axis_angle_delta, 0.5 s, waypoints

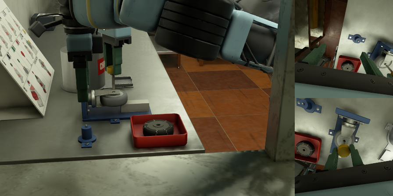R 527 -34 131, 1 1 -100, 63 -78 0, 31. L 559 185 155, 0 0 -100, 16 -99 0, 92. Camera 374 1003 451, 6 -93 -36, -100 -6 -1

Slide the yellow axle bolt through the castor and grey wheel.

right position: 0.1 0.0 -0.8; rotation: 0.21 -0.18 -0.96 0.1; gripper: 0.1
left position: 0.0 0.0 0.0
